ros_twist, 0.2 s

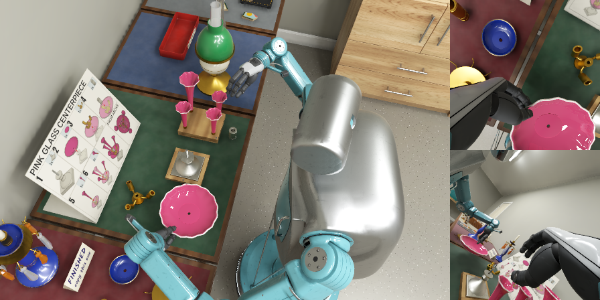R 319 -369 225, 48 60 -64, 40 50 77, 40, tips 15 19 124, 24 74 125, 6 74 125. L 468 82 86, -43 -78 -45, -22 -39 89, 0, tips 15 -44 123, 24 -58 125, 6 -58 124. Base. Camera 307 537 1308, 2 -53 -85, -100 -9 4

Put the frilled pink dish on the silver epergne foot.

right_twist: {linear: {x: 0.000, y: 0.000, z: 0.000}, angular: {x: 0.00, y: 0.00, z: 0.00}}
right_gripper: {position: 0.040}
right_thumb: {thumb_x: 0.000, thumb_y: 0.000, thumb_z: 0.000}
right_index: {index_x: 0.000, index_y: 0.000, index_z: 0.000}
right_middle: {middle_x: 0.000, middle_y: 0.000, middle_z: 0.000}
left_twist: {linear: {x: -0.001, y: 0.001, z: 0.002}, angular: {x: -0.03, y: 0.01, z: 0.00}}
left_gripper: {position: 0.000}
left_thumb: {thumb_x: 0.000, thumb_y: 0.000, thumb_z: 0.000}
left_index: {index_x: 0.000, index_y: 0.000, index_z: 0.000}
left_middle: {middle_x: 0.000, middle_y: 0.000, middle_z: 0.000}
cmd_vel: {linear: {x: 0.000, y: 0.000}, angular: {z: 0.00}}
